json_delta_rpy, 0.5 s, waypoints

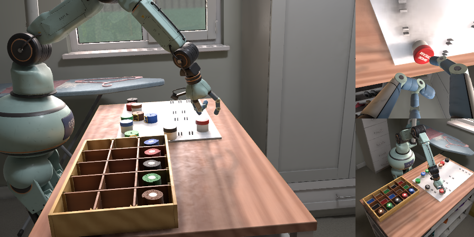R 628 -69 84, 29 18 -94, 50 81 31, 58, tips 0 28 102, 38 22 147, -34 19 147. Base. Camera 441 -1333 475, 6 95 -30, 100 -8 -4

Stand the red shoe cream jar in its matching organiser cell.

{"arm": {"position": {"x": 0.0, "y": -0.1, "z": 0.1}, "grip": 0.45, "thumb": {"thumb_x": 0.0, "thumb_y": -0.1, "thumb_z": 0.0}, "index": {"index_x": 12.9, "index_y": 7.5, "index_z": 0.0}, "middle": {"middle_x": 4.9, "middle_y": -2.7, "middle_z": 1.9}}}
